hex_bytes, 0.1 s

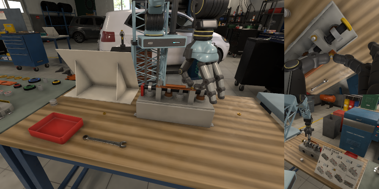R 204 230 499, 0 100 -1, 54 -1 -84, 6, tips 0 -16 158, 30 98 175, 0 13 160, -30 105 172. Base. Camera 394, 0 47 88, 100 0 0

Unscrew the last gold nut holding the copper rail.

8008008008017FB781FFF8008008008008008008008008008007F4809800800800
